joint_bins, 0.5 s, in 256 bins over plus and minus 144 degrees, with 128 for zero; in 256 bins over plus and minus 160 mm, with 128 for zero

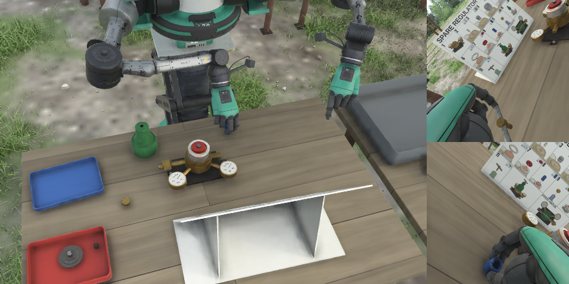R joints 94 28 -100 126 43 -89 101, 408 8 31, 0 0 -100, 100 0 0, 16, tips 14 30 125, 25 60 126, 6 61 125, -9 40 61, -21 40 55. L joints 74 78 -57 110 92 -64 -4, 504 288 142, -1 0 -100, -82 58 1, 43, tips 15 -8 125, 15 -85 125, 6 -45 63, -10 -43 56, -22 -42 51. Torso joints 224. Base. Camera 1217 -322 982, -61 21 -76, 29 96 4

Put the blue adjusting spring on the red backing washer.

133 129 134 130 137 125 125 3 128 129 128 128 127 128 128 128 128 128 128 126 127 129 125 128 128 128 128 128 128 128 73 128 128 128 128 128 128 128 128 128 128 128 128 128 128 128 129 128 128 128
